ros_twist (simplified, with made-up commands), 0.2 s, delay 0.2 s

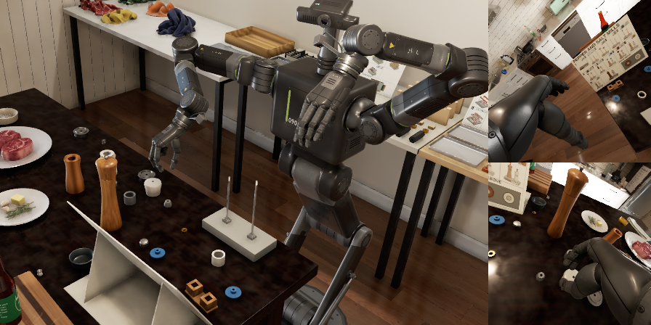R 394 -283 122, 13 18 -98, 94 -33 6, 24, tips 15 27 124, 24 66 125, 6 66 125, -10 41 66, -22 39 60. L 398 274 492, 0 0 -100, -100 0 0, 96, tips 15 12 123, 21 -106 124, 4 -106 125, -13 -107 122, -28 -104 102. Base. Camera 1303 902 1056, -63 -58 -52, -71 70 7

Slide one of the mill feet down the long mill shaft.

right_twist: {linear: {x: -0.001, y: 0.003, z: -0.002}, angular: {x: 0.01, y: 0.01, z: 0.00}}
right_gripper: {position: 0.024}
right_thumb: {thumb_x: 0.000, thumb_y: 0.000, thumb_z: 0.000}
right_index: {index_x: 0.000, index_y: 0.000, index_z: 0.000}
right_middle: {middle_x: 0.000, middle_y: 0.000, middle_z: 0.000}
right_ring: {ring_x: 0.000, ring_y: 0.000, ring_z: 0.000}
right_little: {little_x: 0.000, little_y: 0.000, little_z: 0.000}
left_twist: {linear: {x: 0.000, y: 0.003, z: 0.000}, angular: {x: 0.00, y: 0.00, z: 0.00}}
left_gripper: {position: 0.096}
left_thumb: {thumb_x: 0.000, thumb_y: 0.000, thumb_z: 0.000}
left_index: {index_x: 0.000, index_y: 0.000, index_z: 0.000}
left_middle: {middle_x: 0.000, middle_y: 0.000, middle_z: 0.000}
left_ring: {ring_x: 0.000, ring_y: 0.000, ring_z: 0.000}
left_little: {little_x: 0.000, little_y: 0.000, little_z: 0.000}
cmd_vel: {linear: {x: 0.002, y: -0.016}, angular: {z: 0.02}}
